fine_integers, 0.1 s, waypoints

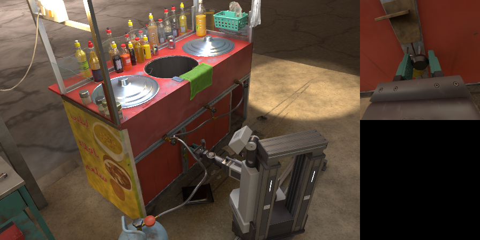R 527 368 286, 81 58 0, 58 -81 0, 37. Base. Camera -1039 706 1680, 81 -14 -58, -21 -97 -7
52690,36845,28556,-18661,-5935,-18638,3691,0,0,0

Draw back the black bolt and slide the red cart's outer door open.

47543,43715,28554,-18548,-6182,-18472,2764,7,-12,-10
